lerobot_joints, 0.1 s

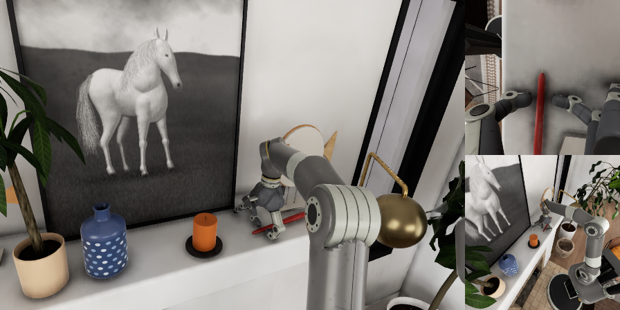R joints 74 16 11 87 -30 92 -52, 283 -505 4, 0 1 -100, 78 -63 0, 34, tips 0 -30 158, 30 123 158, 0 27 160, -30 123 158. Torso joints 921. Camera 171 304 598, 27 -88 -38, -94 -32 9
{"j1.pos": 74.1, "j2.pos": 15.5, "j3.pos": 10.6, "j4.pos": 87.0, "j5.pos": -30.4, "j6.pos": 92.3, "j7.pos": -52.0, "grip.pos": 22, "thumb_x.pos": 0.0, "thumb_y.pos": -30.0, "thumb_z.pos": 158.0, "index_x.pos": 30.3, "index_y.pos": 123.4, "index_z.pos": 158.3, "middle_x.pos": 0.0, "middle_y.pos": 27.2, "middle_z.pos": 159.8, "ring_x.pos": -30.3, "ring_y.pos": 123.3, "ring_z.pos": 158.3, "t1.pos": 920.5}

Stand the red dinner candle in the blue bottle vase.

{"j1.pos": 73.2, "j2.pos": 14.5, "j3.pos": 10.8, "j4.pos": 88.4, "j5.pos": -30.4, "j6.pos": 91.4, "j7.pos": -50.5, "grip.pos": 22, "thumb_x.pos": 0.0, "thumb_y.pos": -29.4, "thumb_z.pos": 157.7, "index_x.pos": 30.3, "index_y.pos": 125.1, "index_z.pos": 157.0, "middle_x.pos": 0.0, "middle_y.pos": 27.4, "middle_z.pos": 159.9, "ring_x.pos": -30.3, "ring_y.pos": 125.1, "ring_z.pos": 157.0, "t1.pos": 920.5}
